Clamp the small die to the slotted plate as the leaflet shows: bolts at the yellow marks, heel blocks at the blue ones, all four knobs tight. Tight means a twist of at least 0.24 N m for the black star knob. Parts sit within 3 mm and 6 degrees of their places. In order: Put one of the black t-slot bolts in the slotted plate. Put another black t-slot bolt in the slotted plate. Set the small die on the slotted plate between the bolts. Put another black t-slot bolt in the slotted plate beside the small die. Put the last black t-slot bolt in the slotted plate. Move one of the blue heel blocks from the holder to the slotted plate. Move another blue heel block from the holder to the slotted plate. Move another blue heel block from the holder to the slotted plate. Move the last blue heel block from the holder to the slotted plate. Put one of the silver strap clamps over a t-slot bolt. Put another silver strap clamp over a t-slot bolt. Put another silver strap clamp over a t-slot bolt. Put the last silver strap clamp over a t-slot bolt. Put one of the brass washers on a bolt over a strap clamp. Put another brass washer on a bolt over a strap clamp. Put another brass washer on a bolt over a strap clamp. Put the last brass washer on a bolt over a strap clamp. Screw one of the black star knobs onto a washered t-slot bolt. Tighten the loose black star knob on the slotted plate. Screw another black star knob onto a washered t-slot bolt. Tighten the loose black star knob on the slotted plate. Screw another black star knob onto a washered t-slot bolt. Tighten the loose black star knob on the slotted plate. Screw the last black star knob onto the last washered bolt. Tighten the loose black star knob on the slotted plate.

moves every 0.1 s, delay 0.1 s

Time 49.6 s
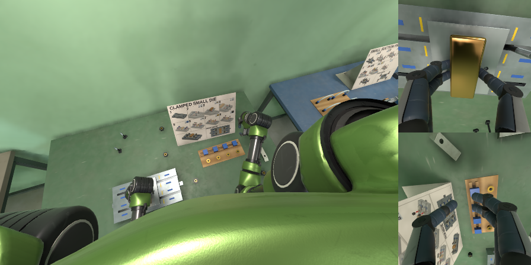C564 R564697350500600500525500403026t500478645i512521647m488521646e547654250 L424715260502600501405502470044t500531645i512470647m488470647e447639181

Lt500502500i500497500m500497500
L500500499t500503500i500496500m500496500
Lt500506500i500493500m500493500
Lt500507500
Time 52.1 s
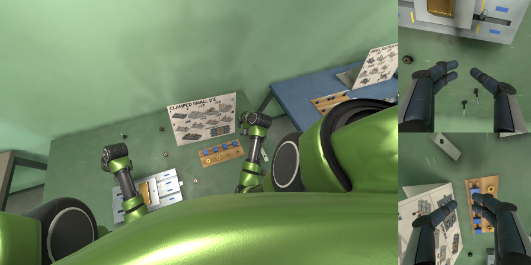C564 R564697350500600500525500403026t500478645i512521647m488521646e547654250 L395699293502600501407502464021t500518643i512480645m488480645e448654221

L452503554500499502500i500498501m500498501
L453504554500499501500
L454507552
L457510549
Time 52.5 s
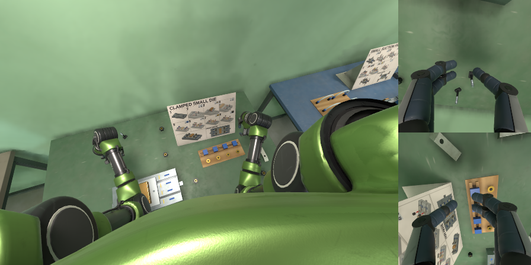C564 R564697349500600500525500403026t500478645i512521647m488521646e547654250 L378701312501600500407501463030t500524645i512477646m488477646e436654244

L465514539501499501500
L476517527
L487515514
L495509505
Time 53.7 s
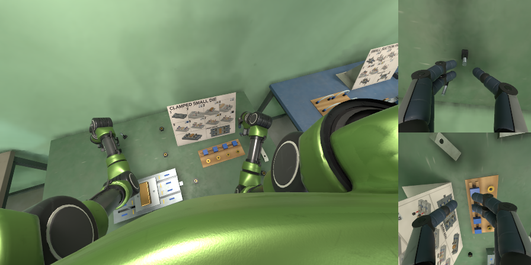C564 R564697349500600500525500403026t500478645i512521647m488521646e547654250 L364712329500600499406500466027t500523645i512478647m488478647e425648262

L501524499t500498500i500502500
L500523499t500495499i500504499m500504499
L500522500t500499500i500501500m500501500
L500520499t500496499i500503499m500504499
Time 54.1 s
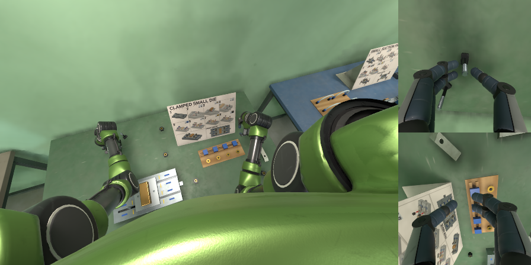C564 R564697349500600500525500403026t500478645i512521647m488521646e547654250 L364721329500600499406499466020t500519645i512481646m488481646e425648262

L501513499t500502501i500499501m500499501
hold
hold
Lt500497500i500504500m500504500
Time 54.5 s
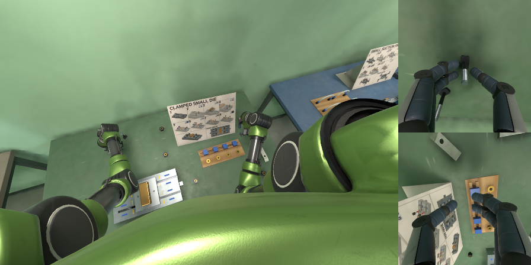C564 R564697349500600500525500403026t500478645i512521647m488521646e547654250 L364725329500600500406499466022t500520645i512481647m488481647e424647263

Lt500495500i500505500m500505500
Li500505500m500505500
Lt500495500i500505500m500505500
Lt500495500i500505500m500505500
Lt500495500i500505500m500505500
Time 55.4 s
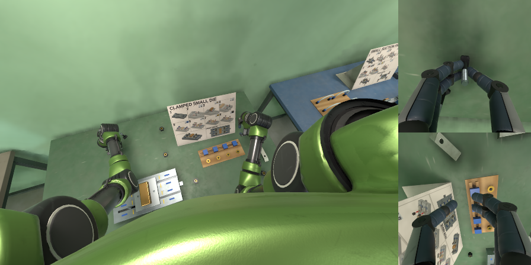C564 R564697349500600500525500403026t500478645i512521647m488521646e547654250 L364725329499600500406499466002t500510646i512490648m488492647e424648263

L500500499t500494497i500506497m500502498
Lt500490496i500508496m500503497
hold
Li500509497
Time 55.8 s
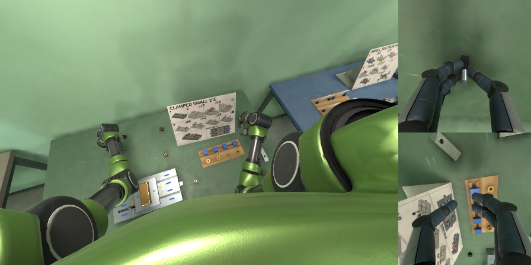C564 R564697349500600500525500403026t500478645i512521647m488521646e547654250 L364725329500600500406499466000t500509645i512490647m488496645e424648263

Li500510496
Lt500494497
hold
hold
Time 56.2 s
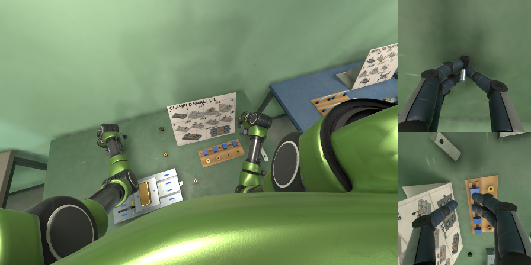C564 R564697349500600500525500403026t500478645i512521647m488521646e547654250 L363725329500600500406499466000t500508645i512489647m488497644e424647263

L501489499
L502477498500501500500
L511462495500503500500
L522454490500505500500
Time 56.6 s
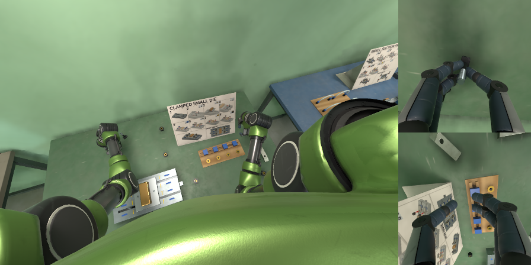C564 R564697349500600500525500403026t500478645i512521647m488521646e547654249 L364722329499600500406499466000t500508644i512490647m488497644e425648262

L540457484500508499500
L554465479500511499500
L565477475500514499500
L569485473500517499500
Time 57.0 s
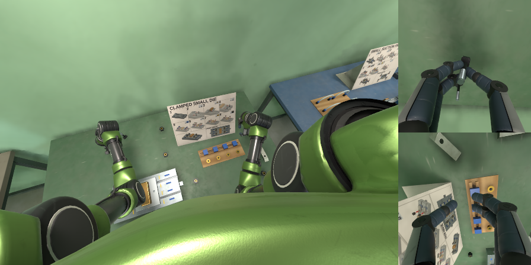C564 R564697349500600500525500403026t500478645i512521647m488521646e547654249 L375708324500600500403500475000t500508644i512490647m488497644e433652252

L570493472500519499500
L570497472500521499500
L570499472500524499500
L570500472500526498500
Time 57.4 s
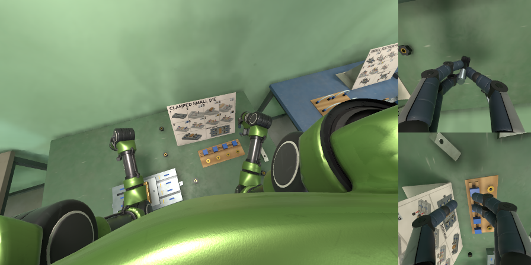C564 R564697349500600500525500403026t500478645i512521647m488521646e546654250 L399704315500600500400500497000t500508644i512489647m488497644e442655233

L571500472499528498500
L571500472499530498500
L571500473499533498500
L570501473500535498500
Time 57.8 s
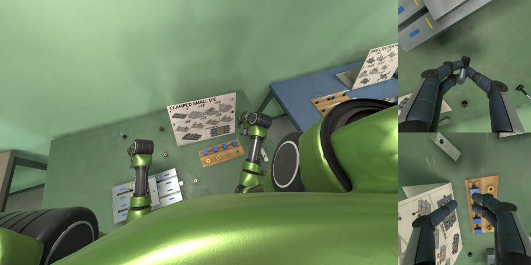C564 R564697350500600500525500403026t500478645i512521647m488521646e546654250 L424704306500600499404501529000t500508644i512489647m488497644e443653215

L570503472500536498500
L570505472500537498500
L570509473499538498500t500495498i500511495
L567514474499537498500
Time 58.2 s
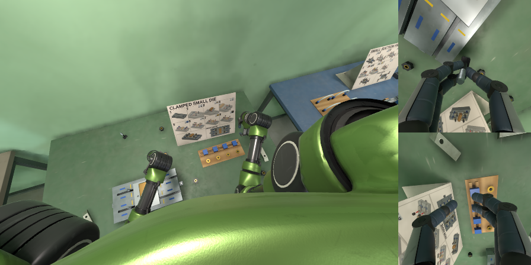C564 R564697350500600500525500403026t500478645i512521647m488521646e546654250 L449704297500600499425501566000t500508644i512489647m488497644e432650205

L557524477499532499500
L544532482500524498500
L527535489500515498500
L513531495
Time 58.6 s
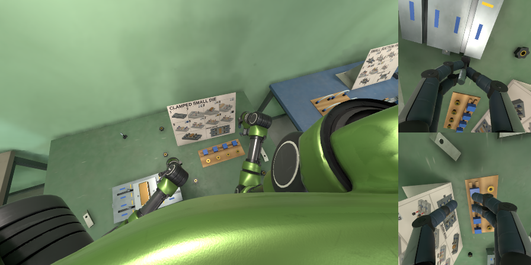C564 R564697350500600500525500403026t500478645i512521647m488521646e546654250 L469711289500600498457502590000t500508645i512490647m488497644e421649208

L504521498
hold
hold
hold
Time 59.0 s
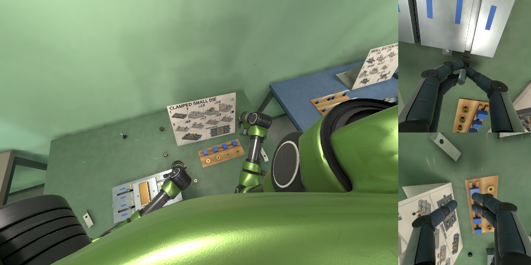C564 R564697350500600500525500403026t500478645i512521647m488521646e546654250 L472720287501600498463503593000t500508645i512490647m488497644e421649210

hold
L498500500496499502500
L496500501492498503500
L495500501
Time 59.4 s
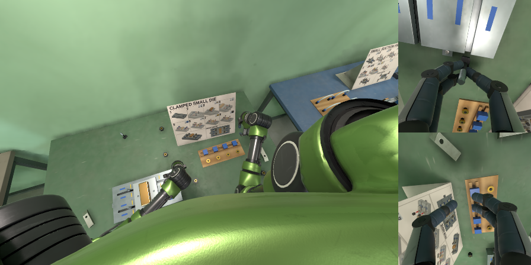C564 R564697350500600500525500403026t500478645i512521647m488521646e546654250 L472720288500600495462504592000t500508645i512490647m488497644e421649210

L494500499496499502500
L493500497
L492500496
L493500497
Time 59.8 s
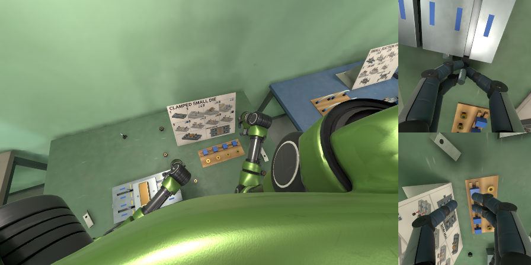C564 R564697350500600500525500403026t500478645i512521647m488521646e546654250 L470720287498599490461509591000t500508645i512490647m488497644e424650211

L494500497
hold
L499499499
hold
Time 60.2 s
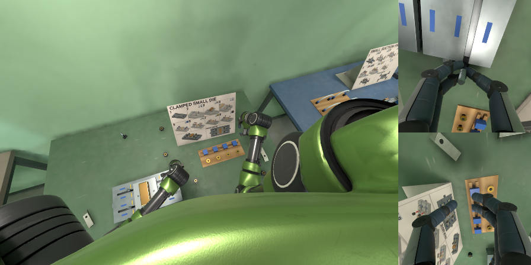C564 R564697350500600500525500403026t500478645i512521647m488521646e546654250 L468720287498599490461508591000t500508645i512490647m488497644e424650209

hold
L498500499
L495501498
L490501496
L486500495
L482500493
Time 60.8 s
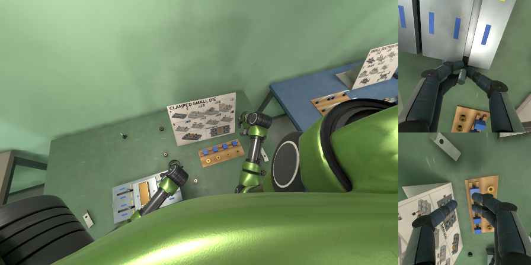C564 R564697350500600500525500403026t500478645i512521647m488521646e546654250 L467720286498599490461508591000t500508645i512490647m488497644e423649208

L479500492
L472500490
L465500488
L460500486
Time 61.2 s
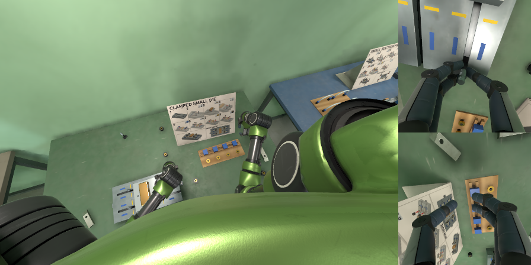C564 R564697350500600500525500403026t500478645i512521647m488521646e546654250 L459720284498599490461509592000t500508645i512490647m488497644e423647201

L460500486t500496499i500512495
L465500488
L472500491
L483501494
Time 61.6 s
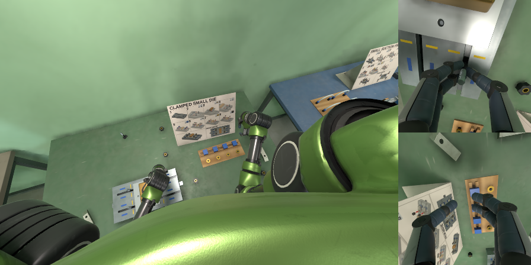C564 R564697350500600500525500403026t500478645i512521647m488521646e546654250 L444720279499599490461509591000t500509645i512490647m488497644e431642188

hold
hold
hold
Lt500496499i500508497
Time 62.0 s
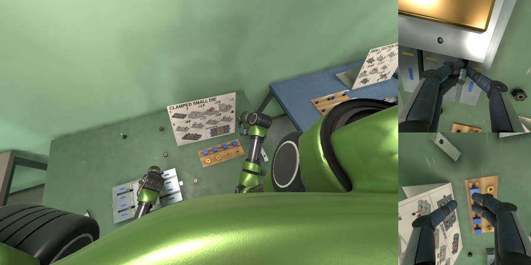C564 R564697350500600500525500403026t500478645i512521647m488521646e546654250 L441720278498599490461508592000t500509645i512490647m488497644e433642186

Lt500499500i500503499
Lt500501500i500499500m500499500
Lt500503500i500498500m500498500
Lt500504500i500497499m500496500
Lt500505500i500496499m500495500
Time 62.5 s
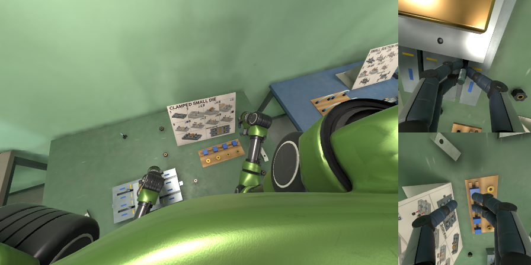C564 R564697350500600500525500403026t500478645i512521647m488521646e546654250 L441720278498599490461508592000t500509645i512488647m488497644e433642186

L500500500t500514501i500489500m500486502
Lt500516501i500492500m500486502
Lt500516501m500488502
Lt500512501
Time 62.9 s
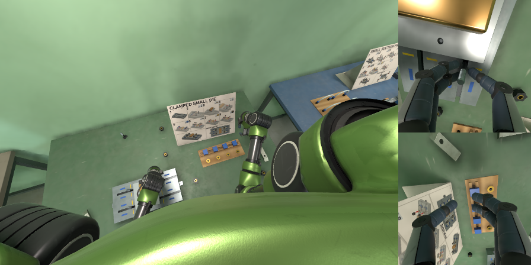C564 R564697350500600500525500403026t500478645i512521647m488521646e546654250 L441720278498599490461508592018t500518645i512480647m488486646e433642186

hold
Lt500506501
Lt500504501m500499500
hold
L500499500t500502502
L500491500t500501502
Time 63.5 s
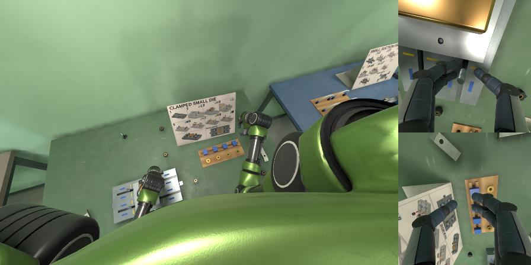C564 R564697350500600500525500403026t500478645i512521647m488521646e546654250 L441720279498600490461508592030t500526645i512479647m488480646e433642186

L500480500t500500502
L500468500t500496500
L500460500t500497499i500498500m500498500
L496458503500498500500
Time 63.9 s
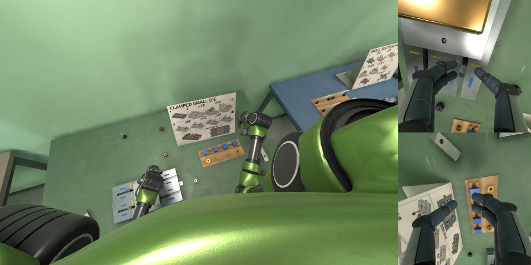C564 R564697350500600500525500403026t500478645i512521647m488521646e546654250 L441714279498600490461508592030t500527647i512479647m488479646e433641185

L490459510500494500500
L477467524500488500500
L464476538501483500500
L454486548501481500500
